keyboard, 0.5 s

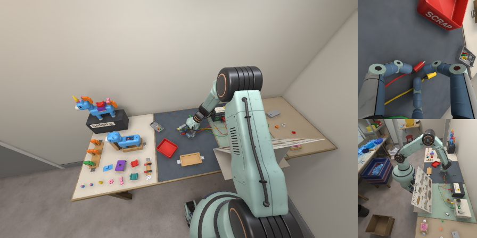R 40 730 457, -49 86 -12, -63 -26 73, 25, tips 0 -20 133, 18 10 133, -18 10 133. Base. Camera 748, 0 78 62, 100 0 0

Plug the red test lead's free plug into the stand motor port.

> a1 f18 w1 x1
